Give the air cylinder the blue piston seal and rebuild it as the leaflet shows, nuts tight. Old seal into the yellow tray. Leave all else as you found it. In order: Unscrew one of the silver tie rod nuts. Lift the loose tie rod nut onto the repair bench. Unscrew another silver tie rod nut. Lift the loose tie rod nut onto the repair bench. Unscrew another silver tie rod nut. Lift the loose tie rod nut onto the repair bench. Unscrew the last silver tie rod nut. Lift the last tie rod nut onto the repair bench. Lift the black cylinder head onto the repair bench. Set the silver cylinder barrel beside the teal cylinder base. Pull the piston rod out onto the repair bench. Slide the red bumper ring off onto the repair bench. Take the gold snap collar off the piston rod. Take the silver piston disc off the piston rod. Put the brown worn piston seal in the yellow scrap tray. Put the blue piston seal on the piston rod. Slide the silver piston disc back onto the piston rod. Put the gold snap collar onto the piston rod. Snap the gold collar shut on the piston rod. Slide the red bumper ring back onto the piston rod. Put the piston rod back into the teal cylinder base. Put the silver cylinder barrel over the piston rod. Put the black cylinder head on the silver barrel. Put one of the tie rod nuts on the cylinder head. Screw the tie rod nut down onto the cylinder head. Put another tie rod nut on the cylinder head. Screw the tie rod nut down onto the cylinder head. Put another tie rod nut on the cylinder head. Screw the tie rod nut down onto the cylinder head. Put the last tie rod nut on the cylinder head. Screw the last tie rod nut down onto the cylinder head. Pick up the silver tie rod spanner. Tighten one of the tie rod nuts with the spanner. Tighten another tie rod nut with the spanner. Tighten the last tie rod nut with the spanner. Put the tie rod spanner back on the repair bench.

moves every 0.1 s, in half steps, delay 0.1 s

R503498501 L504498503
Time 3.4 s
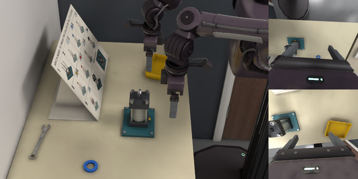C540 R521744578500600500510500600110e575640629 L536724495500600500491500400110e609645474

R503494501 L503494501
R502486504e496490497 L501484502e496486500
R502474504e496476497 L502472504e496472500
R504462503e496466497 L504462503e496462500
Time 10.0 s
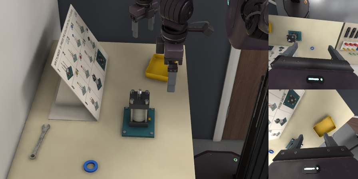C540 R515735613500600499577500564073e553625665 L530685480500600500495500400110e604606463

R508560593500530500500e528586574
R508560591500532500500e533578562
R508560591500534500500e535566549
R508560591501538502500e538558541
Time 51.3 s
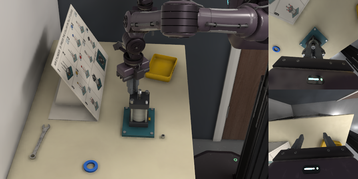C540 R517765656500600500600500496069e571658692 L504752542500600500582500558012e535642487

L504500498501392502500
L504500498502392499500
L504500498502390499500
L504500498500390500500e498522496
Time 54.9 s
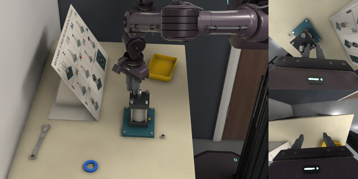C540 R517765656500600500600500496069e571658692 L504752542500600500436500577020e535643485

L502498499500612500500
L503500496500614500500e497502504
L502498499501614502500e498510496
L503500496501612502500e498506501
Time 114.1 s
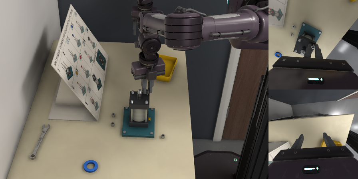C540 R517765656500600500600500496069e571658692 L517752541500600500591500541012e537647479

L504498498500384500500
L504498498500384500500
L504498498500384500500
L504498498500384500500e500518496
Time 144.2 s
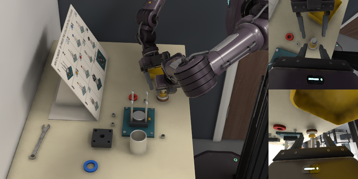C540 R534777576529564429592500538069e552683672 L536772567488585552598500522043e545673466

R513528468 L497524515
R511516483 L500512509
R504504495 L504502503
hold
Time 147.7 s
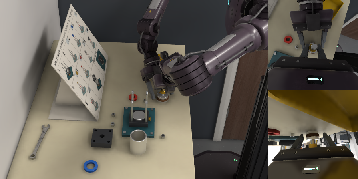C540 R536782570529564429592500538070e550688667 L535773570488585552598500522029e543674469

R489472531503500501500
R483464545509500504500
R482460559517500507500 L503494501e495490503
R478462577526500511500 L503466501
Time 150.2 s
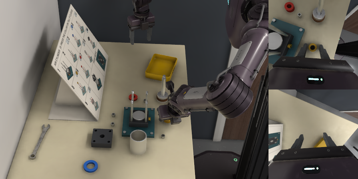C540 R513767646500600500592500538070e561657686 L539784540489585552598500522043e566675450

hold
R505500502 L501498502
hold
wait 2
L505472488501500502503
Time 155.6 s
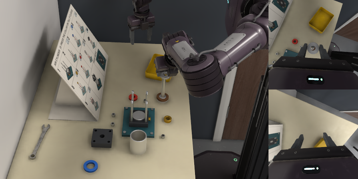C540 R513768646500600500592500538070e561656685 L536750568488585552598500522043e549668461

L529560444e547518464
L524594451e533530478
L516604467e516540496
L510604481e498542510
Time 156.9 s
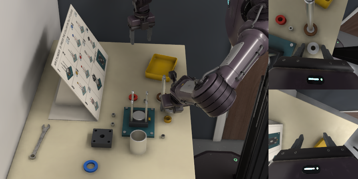C540 R514768646500600500592500538070e561656686 L542784555488584552598500521059e558681457

hold
hold
hold
L503498501
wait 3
L506476486
L505454479500500500505
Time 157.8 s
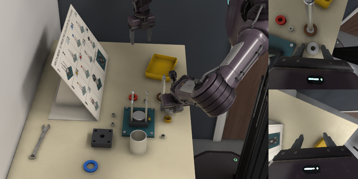C540 R514768646500600500592500538070e561656686 L542783555488585552598500521059e558681457

L489454513
L474468553
L469486569
L472498562
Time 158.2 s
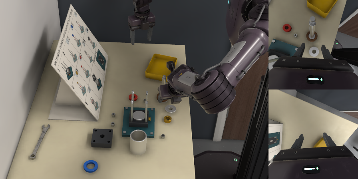C540 R514767646500600500592500538070e561656686 L538775560488584553598500521064e556678457

L487500536
L500498509
hold
hold
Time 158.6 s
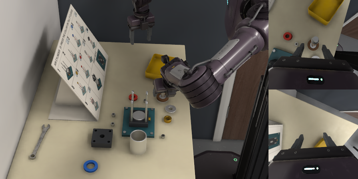C540 R514768646500600500592500538070e561656686 L535775567489585552598500521064e550680464

hold
hold
hold
hold
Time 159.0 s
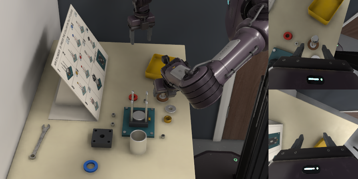C540 R513768646500600500592500538070e561656686 L535775567488585552598500521064e550680464

hold
L501512506e488504515
L499526514
L497528515
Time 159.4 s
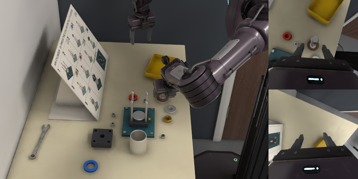C540 R514767646500600500592500538070e561656686 L535777568488585552598500521064e549680465

L499526514
L500514509
hold
hold
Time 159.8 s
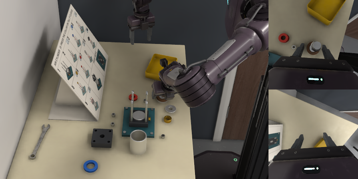C540 R514768646500600500592500538070e561656686 L535782571489585552598500521064e547684469

L502498499500500500460
L502500499500500500460
L502500499500500500460
hold
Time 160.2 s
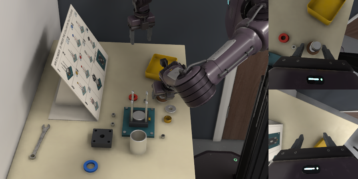C540 R514768646500600500592500538070e561656686 L535782570489585552598500521061e547684469

L502498499500500500460
L502498499500500500490
L502498499500500500490
L502498499500500500490
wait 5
L502480499
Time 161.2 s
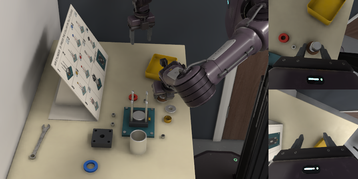C540 R514768646500600500592500538070e561656686 L535781571489585552598500521048e547684469

L502456499
L502434499
L502420499
L504414498
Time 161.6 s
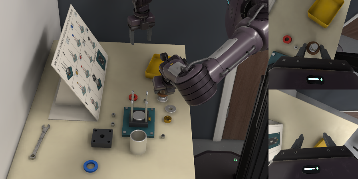C540 R514768646500600500592500538070e561656686 L535773571489585552598500521048e547680466

L502414499500498500500
L501418502497492499500e492458498
L500428509497484499500e483462511
L501464540495468498500
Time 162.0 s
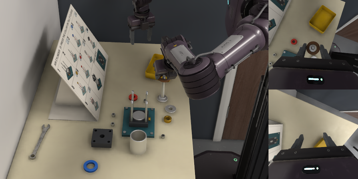C540 R514768646500600500592500538070e561656686 L535754570487585551597500524048e547671463

L500502572494452497500
L500528593495450498500
L501538599497456499500
L504542597498460501500
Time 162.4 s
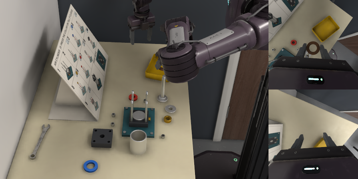C540 R514768646500600500592500538070e561656685 L534752584475587542585500552048e534673484

L507544594499462503500
L507546589502462504500
L505548586504460503500
L503550573505452504500
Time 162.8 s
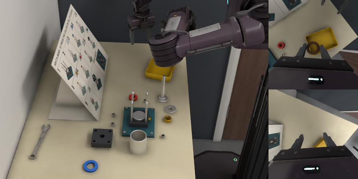C540 R514768646500600500592500538070e561656686 L534762606463587532566501575048e531685515

L500546556506448506500
L502528529503466505500
L503508505
hold
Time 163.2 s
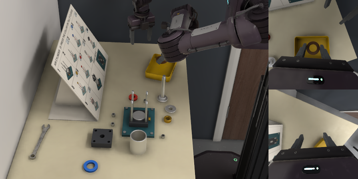C540 R514768646500600500592500538070e561656685 L535771619451585520539500592048e539696535

hold
hold
L502500499
Le503510494
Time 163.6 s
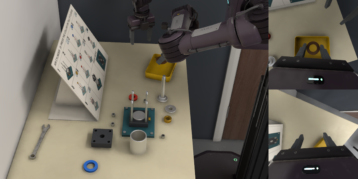C540 R513768646500600500592500538070e561656685 L534772618451585520539500592048e540697535

Le515534481
Le525552471
Le531556468
Le531550470
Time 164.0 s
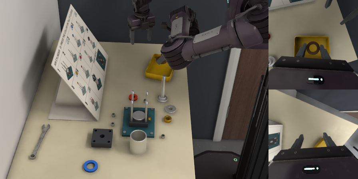C540 R514768646500600500592500538070e561656685 L535772619451585520539500592048e543704532

Le531544472
Le530536475
Le525530475
L502498499503500501500e523526479
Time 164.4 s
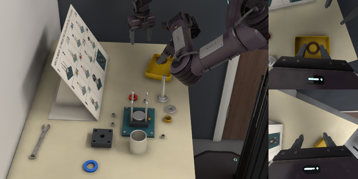C540 R514768646500600500592500538070e561656685 L534772619451585520539501592048e551714526

L502504495503478501500e533528498
L502514490501444502500
L506528490500442500500
L506538494500468500500
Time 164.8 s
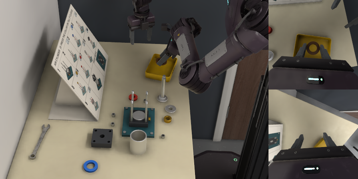C540 R513767646500600500592500538070e561656685 L534773618448585510519500598048e559721526

L503540496501490502500
L500534496501498502511
L501522497
hold
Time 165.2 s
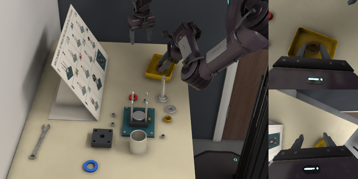C540 R514768646500600500592500538070e561656685 L535782617447585502504500600048e559720530

hold
hold
hold
hold
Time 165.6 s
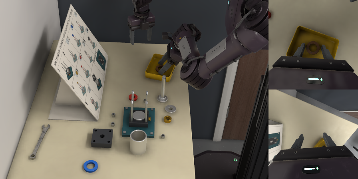C540 R514768646500600500592500538070e561656685 L535783617447585503504500600059e559720530

hold
hold
L510468497
L513440495500504500503
L497436481498530496500
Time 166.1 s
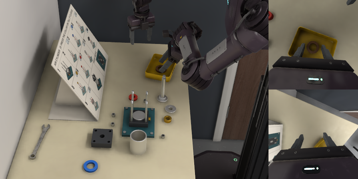C540 R513768646500600500592500538070e561656685 L536778617447585503505499600059e560721529

L472446465496556493500
L447458451499560494500
L430470444501554497500
L423476444500550500500e450456414
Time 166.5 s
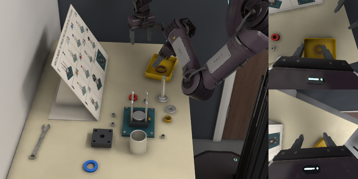C540 R514768646500600500592500538070e561656685 L528768609455587521542500591062e559722516

L426478446501550502500e454448413
L442482458505552504500e462446420
L460486471506550506500e476454433
L480492483505532504500
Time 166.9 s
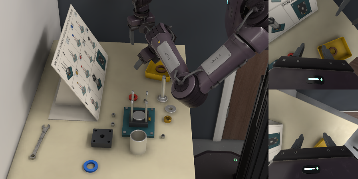C540 R514768646500600500592500538070e561656686 L513764599465585538573500568062e549711497

hold
hold
L503498501
hold
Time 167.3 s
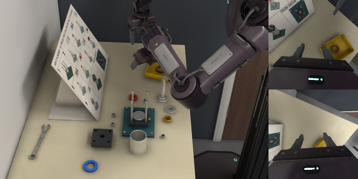C540 R514768646500600500592500538070e561656686 L511763598467584543580500561062e548708492

Le479476502
Le462450500
Le456438503
Le460438505
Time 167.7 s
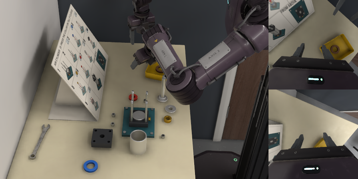C540 R514768646500600500592500538070e561656686 L511763598467584542579500561062e544703492

Le462436509
L504498498e465436514
Le468436517
Le471434522
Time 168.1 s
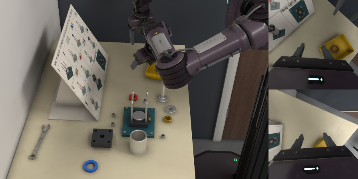C540 R514768646500600500592500538070e561656686 L511763598467584543579500561062e535689493

Le474432527
Le477432530
Le482434534
Le487440536
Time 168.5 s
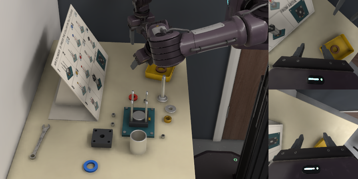C540 R514768646500600500592500538070e561656686 L511763598467584543579500561062e530674499

Le492460523
hold
hold
hold
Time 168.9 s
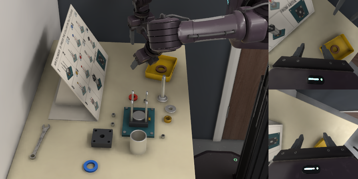C540 R514768646500600500592500538070e561656686 L511763598467584543579500561062e528665503

hold
L502474470500502500500
L499452439500506500500
L491448419500506500500
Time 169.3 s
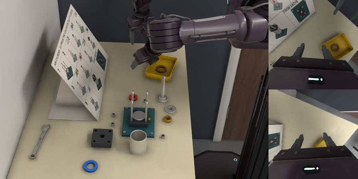C540 R513768646500600500592500538070e561656686 L511760594468584543580500560062e528663500

L484456406
L478464403500504500500
L475472402e544468420
L474476403500504500500e550472424
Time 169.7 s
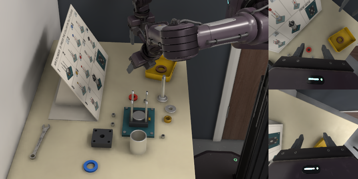C540 R514768646500600500592500538070e561656686 L507751574469584544582500557062e535655480

L471476402e559496419
L472480400499504498500e562512424
L472484400e559508437
L470490401498502501500e560516443
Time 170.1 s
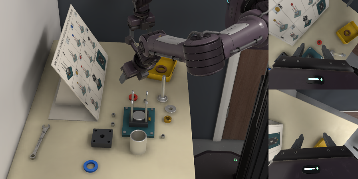C540 R514767646500600500592500538070e561656686 L500746552471585545584500555062e548652462

L468492401498502501500
L467494400500502500500
L466496402500504500500
L466502402
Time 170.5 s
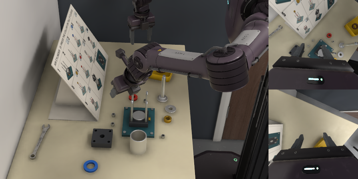C540 R514767646500600500592500538070e561656686 L493744530472585545585500553062e562655451

L466506402500502500500
L466510402500502500500
L465516403498502501500
L465522408498504501500
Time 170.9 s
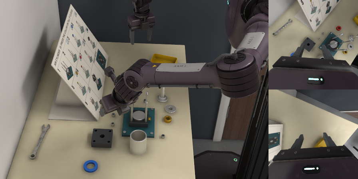C540 R514767646500600500592500538070e561656686 L485746508473585546586500552062e568656447

L466530410500504500500
L466542414
L468554422500502500500
L469568437498504501500
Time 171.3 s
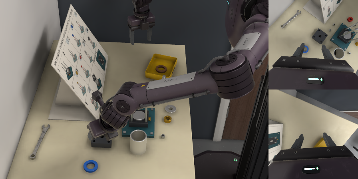C540 R514767646500600500592500538070e561656686 L477755488474585547587500549062e565658449

L473580453498504501500
L481588474500504500500
L488586490
L496552500
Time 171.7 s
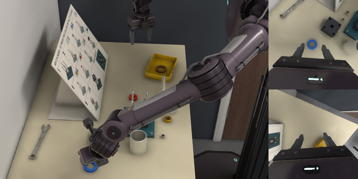C540 R513768646500600500592500538070e561656686 L471773479476585548589499546062e554667457

L502514504499500503500
hold
hold
hold
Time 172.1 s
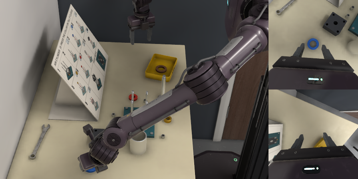C540 R514767646500600500592500538070e561656686 L470778479475584548589500546062e552672459

hold
L501500502
hold
L502498504
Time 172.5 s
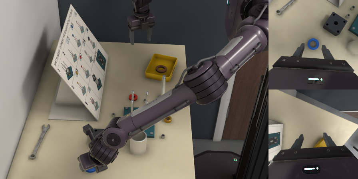C540 R513768646500600500592500538070e561656686 L470778479475584548589500546062e552672459

hold
hold
hold
L499508507
L495520516
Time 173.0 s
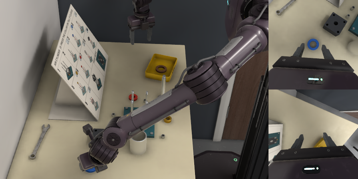C540 R514767646500600500592500538070e561656686 L470778479475584548589500546062e552672460

L494526519
L495522516
L498512510
hold
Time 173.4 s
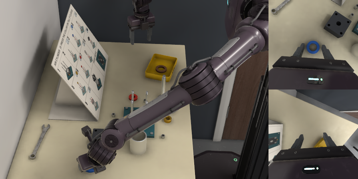C540 R513768646500600500592500538070e561656686 L468783482476584548589500546062e549676463

hold
L502496499500500500482
hold
hold
